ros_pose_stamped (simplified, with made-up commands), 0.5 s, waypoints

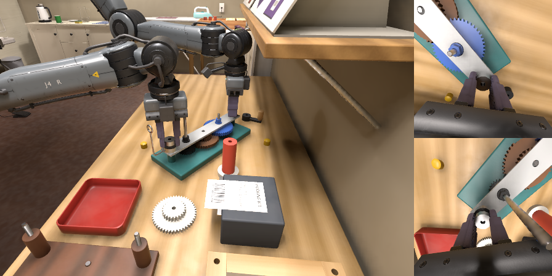R 420 -104 88, 0 0 -100, 96 28 0, 27. L 580 107 77, 0 1 -100, -6 100 1, 27. Base. Camera 560 -580 409, -8 84 -54, 100 9 0
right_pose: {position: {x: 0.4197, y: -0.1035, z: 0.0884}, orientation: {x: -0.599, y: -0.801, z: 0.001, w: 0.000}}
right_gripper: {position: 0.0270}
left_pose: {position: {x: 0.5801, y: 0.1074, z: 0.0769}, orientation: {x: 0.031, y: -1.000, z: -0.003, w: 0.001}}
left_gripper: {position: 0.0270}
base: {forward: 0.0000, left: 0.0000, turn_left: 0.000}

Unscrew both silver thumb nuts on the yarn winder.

right_pose: {position: {x: 0.4198, y: -0.1036, z: 0.0885}, orientation: {x: -0.873, y: -0.488, z: 0.001, w: 0.000}}
right_gripper: {position: 0.0370}
left_pose: {position: {x: 0.5806, y: 0.1070, z: 0.0766}, orientation: {x: -0.373, y: -0.928, z: -0.001, w: -0.002}}
left_gripper: {position: 0.0420}
base: {forward: 0.0000, left: 0.0001, turn_left: 0.000}
